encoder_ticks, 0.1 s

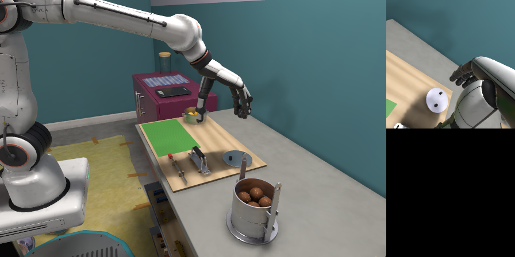R joints 8 3 100 -2 47 -30, 656 -35 197, 0 0 -100, 100 7 0, 122, tips 21 -5 177, 30 138 178, 5 138 178, -18 138 173, -38 136 151. Torso joints 374. Base. Camera 348 -704 508, 27 85 -45, 95 -30 0
2137,2086,3189,2026,2583,1710,122,21,-5,177,30,138,178,5,138,178,-18,138,173,-38,136,151,374,0,0,2048

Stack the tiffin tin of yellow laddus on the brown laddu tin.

2043,2082,3209,1875,2545,1986,121,21,-4,177,30,137,178,5,138,178,-18,138,172,-39,139,150,374,0,0,2048
